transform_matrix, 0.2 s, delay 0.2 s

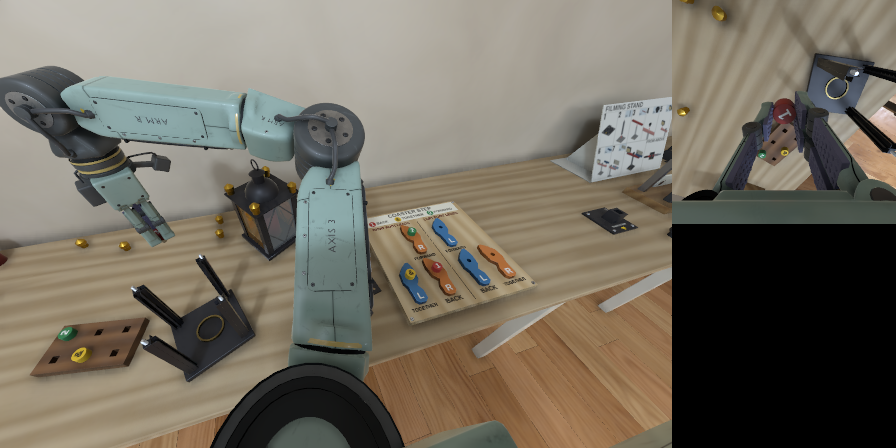R 648 250 227, 1 1 -100, -86 -51 -1, 24. Base. Camera 234 -21 571, 68 -19 -71, -27 -96 0
matrix: 0.508 -0.861 0.005 0.648 -0.861 -0.508 0.008 0.250 -0.004 -0.009 -1.000 0.227; gripper: 0.024
base: 0.000 0.000 0.000

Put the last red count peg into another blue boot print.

matrix: 0.341 -0.940 0.000 0.629 -0.940 -0.341 -0.001 0.127 0.001 0.000 -1.000 0.249; gripper: 0.015
